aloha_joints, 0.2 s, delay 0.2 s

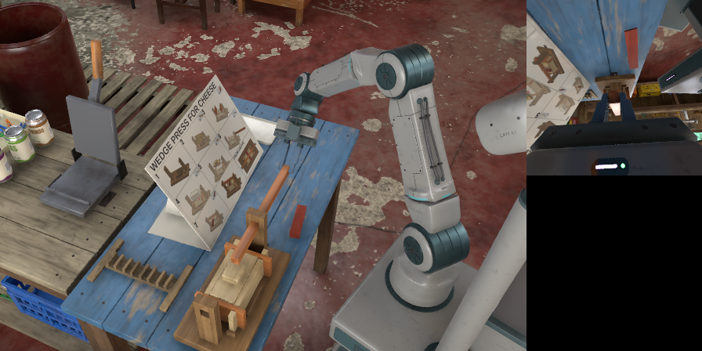R joints 26 30 9 103 32 78 41, 490 -17 956, -20 68 -71, -96 -29 0, 19. Torso joints 458. Base. Camera -80 753 1888, 46 -54 -71, -76 -65 0
[0.462, 0.517, 0.161, 1.795, 0.560, 1.366, 0.707, 0.18, 0.458, 0.000, 0.000, 0.000]

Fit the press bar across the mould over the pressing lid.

[0.395, 0.435, 0.245, 1.951, 0.636, 1.235, 0.764, 0.00, 0.458, 0.000, 0.000, 0.000]
